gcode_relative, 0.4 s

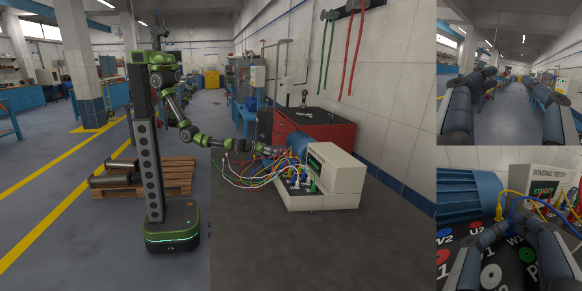R 745 -574 1038, 84 -54 -11, -52 -84 16, 5, tips 0 -9 144, 12 12 147, -12 13 147. L 205 691 1328, -18 89 42, 98 15 11, 40, tips 0 29 146, 12 -28 147, -12 -28 146. Base. Camera 336 -1722 1531, 5 94 -35, 100 -7 -3

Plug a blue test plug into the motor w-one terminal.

T1 G91 G1 X-0.2 Y-0.5 Z0.9 A0.0 B0.0 C0.0 S0.0
T1 M100 (thumb) 0.0 -8.2 5.6
T1 M100 (index) 0.0 7.6 3.9
T1 M100 (middle) 0.0 7.1 3.3
T2 G91 G1 X-0.1 Y-0.7 Z0.4 A0.0 B0.0 C0.0 S39.9
